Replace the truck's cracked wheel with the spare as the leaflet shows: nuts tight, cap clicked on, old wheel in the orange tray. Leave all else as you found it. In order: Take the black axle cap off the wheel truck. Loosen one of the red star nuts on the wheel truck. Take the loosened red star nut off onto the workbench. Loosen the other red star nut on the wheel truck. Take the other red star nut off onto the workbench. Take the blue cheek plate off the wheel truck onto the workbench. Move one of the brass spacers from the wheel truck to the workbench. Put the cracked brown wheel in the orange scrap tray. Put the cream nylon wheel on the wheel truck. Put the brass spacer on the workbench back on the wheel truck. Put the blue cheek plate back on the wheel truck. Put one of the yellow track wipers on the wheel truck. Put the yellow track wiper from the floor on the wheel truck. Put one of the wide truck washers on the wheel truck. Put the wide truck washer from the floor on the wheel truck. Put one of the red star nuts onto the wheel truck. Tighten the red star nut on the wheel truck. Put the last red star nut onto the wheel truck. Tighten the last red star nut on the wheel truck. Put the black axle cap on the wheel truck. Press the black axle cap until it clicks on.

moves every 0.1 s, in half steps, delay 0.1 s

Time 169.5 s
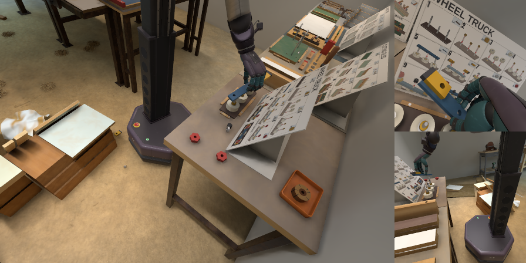C552 R574615407510599506572497431024t515527624i521567626m504566625r488560621l472562609e506491396

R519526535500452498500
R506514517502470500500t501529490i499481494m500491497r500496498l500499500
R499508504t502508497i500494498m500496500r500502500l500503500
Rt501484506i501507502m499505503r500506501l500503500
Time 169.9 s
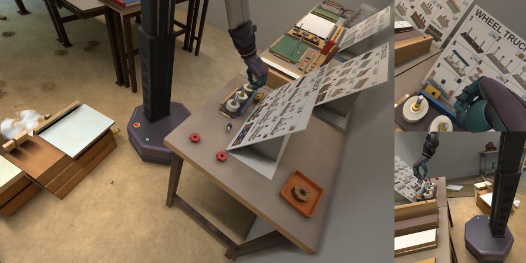C552 R579620415508599509589497455000t514548618i520555623m505558622r488557620l472562609e508496395

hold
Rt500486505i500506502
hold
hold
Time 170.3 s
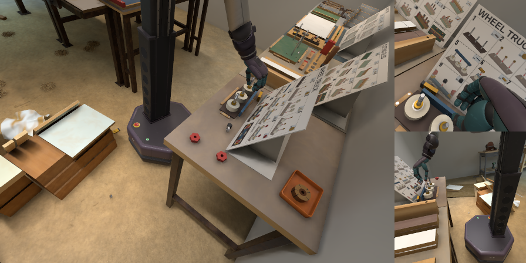C552 R579621415507599510590498457014t515533624i521561625m504562625r488563621l472565609e507497395

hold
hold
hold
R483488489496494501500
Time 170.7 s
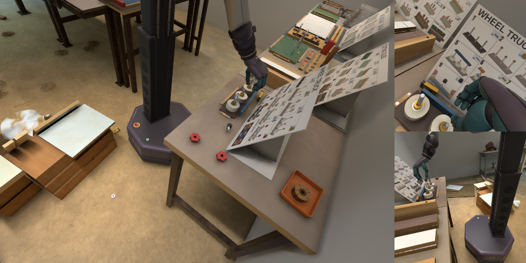C552 R579621415507599510590498457016t515531625i521562625m504562625r488563621l472565609e507497395

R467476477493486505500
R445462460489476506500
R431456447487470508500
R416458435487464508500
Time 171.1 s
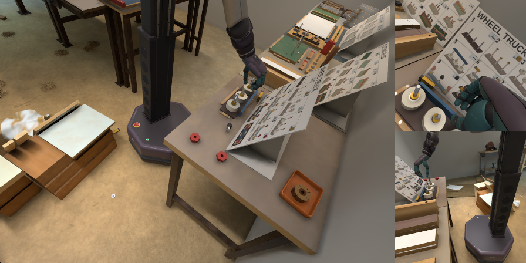C552 R573617410504600506594498465016t515531625i521562625m504562625r488563621l472565609e504492395

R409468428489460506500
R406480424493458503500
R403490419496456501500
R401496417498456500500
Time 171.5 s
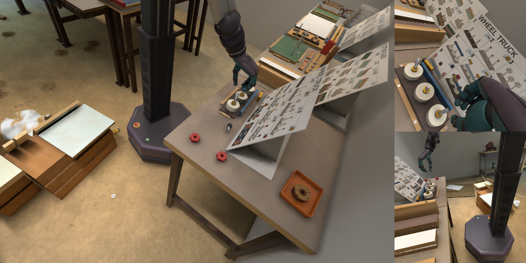C552 R558612398500600500599500488016t515531625i521562625m504562625r488563621l472565609e484486397

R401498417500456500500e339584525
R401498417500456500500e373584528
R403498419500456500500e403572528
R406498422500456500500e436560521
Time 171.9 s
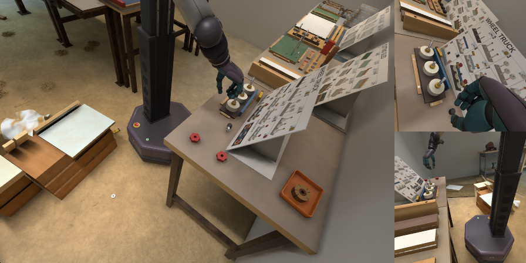C552 R541611384500600499599500514016t515531625i521562625m504562625r488563621l472565609e456499401

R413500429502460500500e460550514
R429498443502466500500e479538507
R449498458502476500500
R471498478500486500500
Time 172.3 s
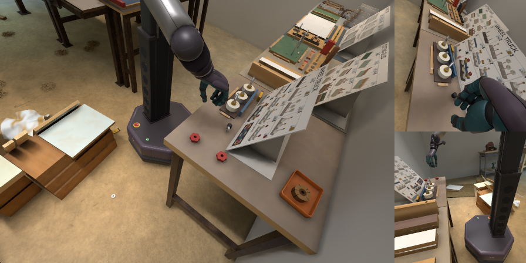C552 R527611372500600500593500536016t515531625i521562625m504562625r488563621l472565609e447509404

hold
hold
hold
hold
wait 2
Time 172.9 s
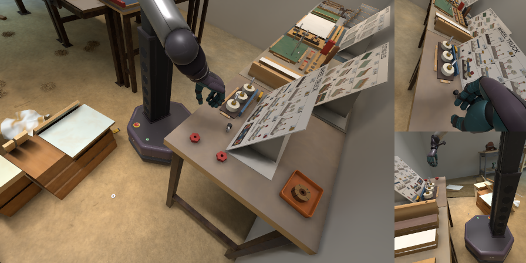C552 R525611369500600500592500540016t515531625i521562625m504562625r488563621l472565609e447510404

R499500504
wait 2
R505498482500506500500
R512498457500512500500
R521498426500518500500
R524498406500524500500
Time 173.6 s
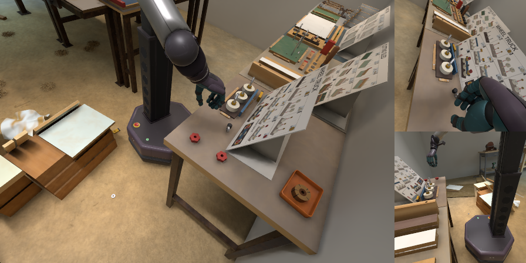C552 R525611367500600500593500537016t515531625i521562625m504562625r488563621l472565609e448511403

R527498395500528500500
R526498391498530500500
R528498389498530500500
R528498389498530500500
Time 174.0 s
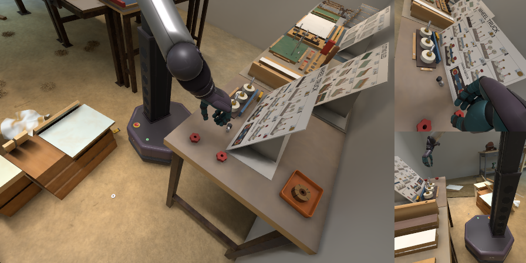C552 R529612349500600501597500523016t515531625i521562625m504562625r488563621l472565609e456515399

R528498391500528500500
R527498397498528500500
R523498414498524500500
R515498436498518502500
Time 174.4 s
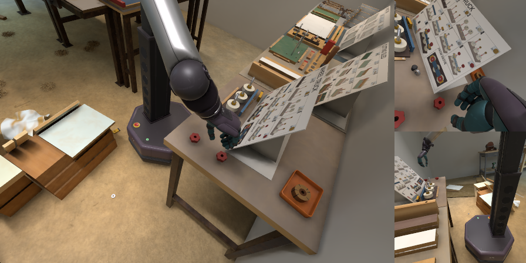C552 R534612330500600501600500506016t515531625i521562625m504562625r488563621l472565609e469521394

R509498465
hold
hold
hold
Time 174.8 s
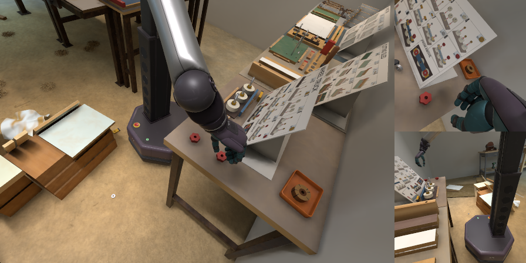C552 R536611321500600500600500498016t515531625i521562625m504562625r488563621l472565609e476525392

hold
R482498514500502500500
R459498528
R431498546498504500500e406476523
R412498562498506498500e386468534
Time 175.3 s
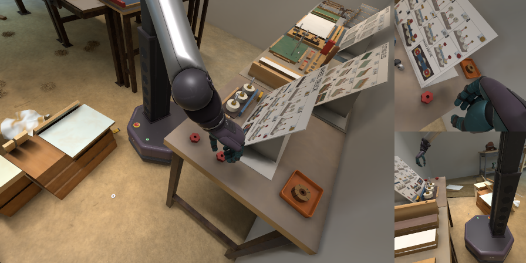C552 R534612323499600500600501498016t515531625i521562625m504562625r488563621l472565609e473523393

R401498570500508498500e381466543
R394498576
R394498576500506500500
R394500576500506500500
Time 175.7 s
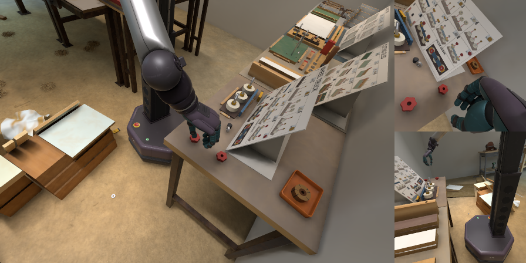C552 R518612334500600500600500494016t515531625i521562625m504562625r488563621l472565609e453517400

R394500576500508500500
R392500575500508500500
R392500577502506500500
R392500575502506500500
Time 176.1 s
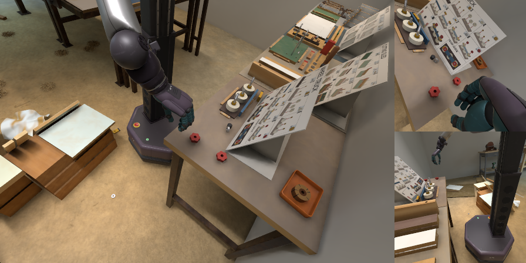C552 R500612346500600499599500490016t515531625i521562625m504562625r488563621l472565609e437512411

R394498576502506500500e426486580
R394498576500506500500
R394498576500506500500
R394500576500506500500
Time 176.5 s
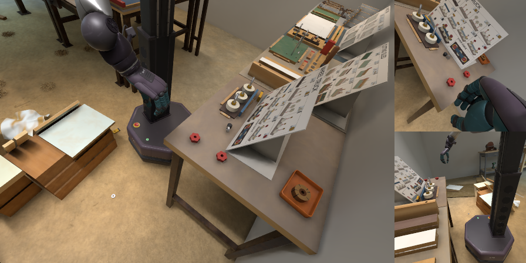C552 R481612359500600500599500486016t515531625i521562625m504562625r488563621l472565609e423509425

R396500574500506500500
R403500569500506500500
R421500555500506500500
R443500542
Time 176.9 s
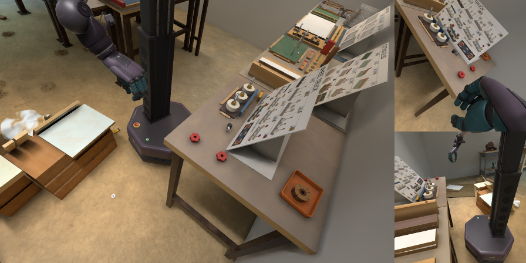C552 R463612371500600499598499482016t515531625i521562625m504562625r488563621l472565609e414507440

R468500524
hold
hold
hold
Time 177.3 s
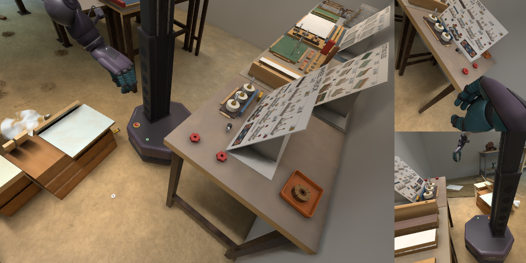C552 R456612377500600499598499481016t515531625i521562625m504562625r488563621l472565609e411506446

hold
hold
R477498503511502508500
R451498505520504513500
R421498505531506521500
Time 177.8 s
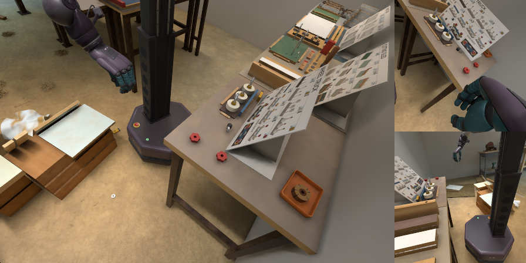C552 R454612377498600502598502480016t515531625i521562625m504562625r488563621l472565609e412506446

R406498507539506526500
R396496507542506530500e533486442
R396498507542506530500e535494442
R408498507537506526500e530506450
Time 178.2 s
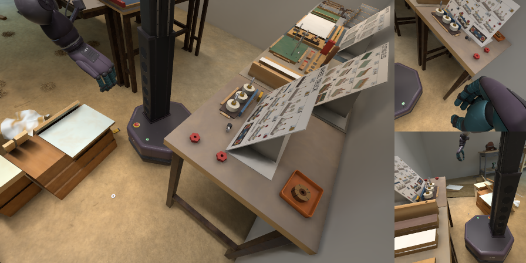C552 R437612379485596524596520479016t515531625i521562625m504562625r488563621l472565609e416501438

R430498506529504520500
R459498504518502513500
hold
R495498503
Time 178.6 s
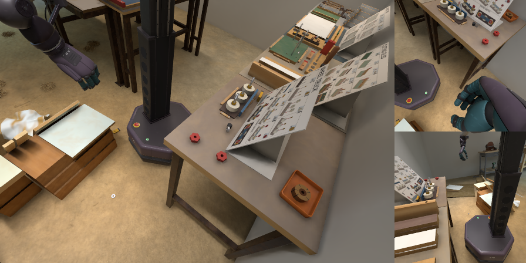C552 R425611380476589540592534481016t515531625i521562625m504562625r488563621l472565609e421502430

hold
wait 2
R525500506494500497500t500498500i500503500m500502500r500502500l500503500
R553498510489502494500
R590494517481502489500t500498500l500502500
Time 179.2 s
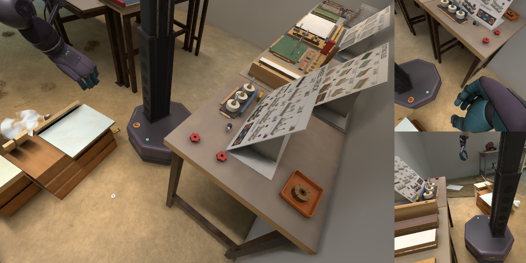C552 R426611381476588540592534481017t515531625i521563625m504563625r488563621l472565609e421502430

R616492521478504487500
R636492524474504482500
R644492525470504482500e482480542
R648492528470504482500
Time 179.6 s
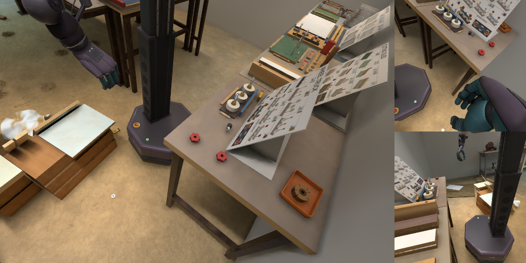C552 R443611383482594529594525476021t515529625i521565625m504564625r488565621l472567609e419496435

R648492528470504482500
R650492528472506484500
R650494528474506484500
R650496528478506487500
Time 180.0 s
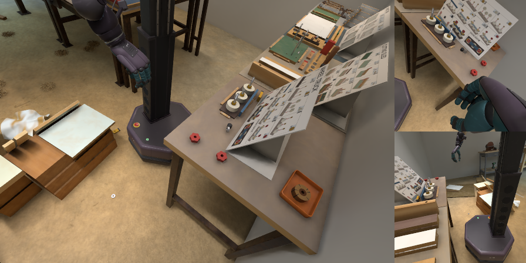C552 R469610386493599513595511471021t515529625i521565625m504564625r488565621l472567609e417494440

R649498530481508489500
R649500532487510494500
R649500532492510497500
R649502534496510497500
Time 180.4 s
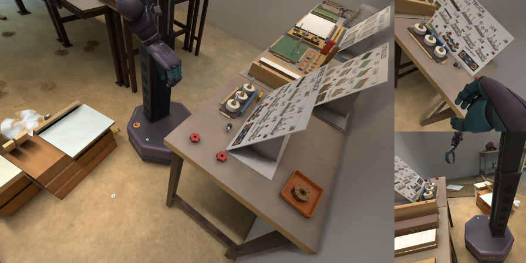C552 R494610390499600502594502466021t515529625i521565625m504564625r488565621l472567609e423492432

R649504534498512498500
R648504536498512500500
R649504534498512500500
R649502534498512500500
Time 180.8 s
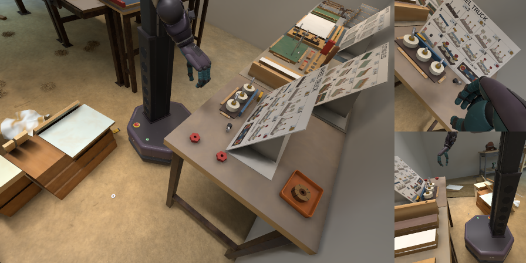C552 R520611395500600500591500460021t515529625i521565625m504564625r488565621l472567609e445486412

R646502535500514500500e679494437
R646502535500514500500
R646504535500512500500
R646504535498512500500
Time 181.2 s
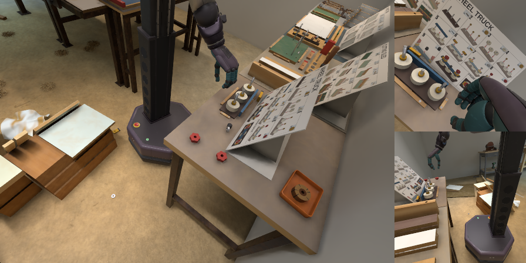C552 R545611400500600500588500452021t515529625i521565625m504564625r488565621l472567609e476484399

R644506537498510500500e669510502
R631512541498510500500e650518510
R616522547e630530513
R597532555500504500500e613544512
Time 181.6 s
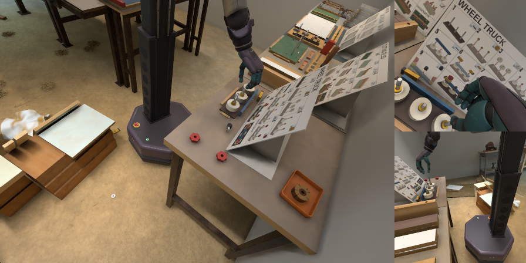C552 R570613406500600500585500447021t515529625i521565625m504564625r488565621l472567609e504485398

R585542557e599554512
R564552550
R545558537
R523560522
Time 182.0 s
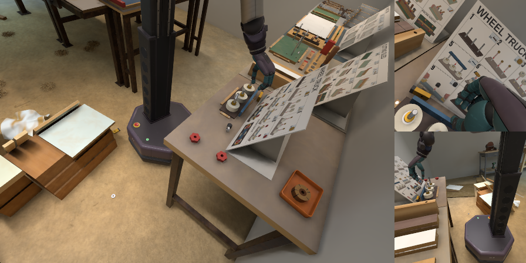C552 R586619415499600500584501445021t515529625i521565625m504564625r488565621l472567609e522493400

R509554509
R500538502
hold
hold
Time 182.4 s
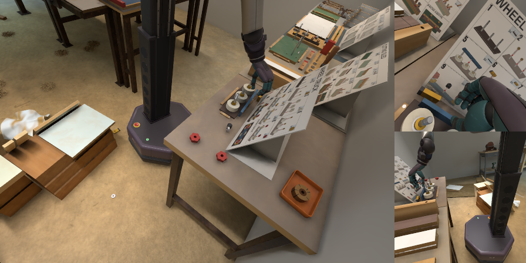C552 R589629417499600500584501445021t515529625i521565625m504564625r488565621l472567609e527503400

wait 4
R496498499
hold
hold
hold
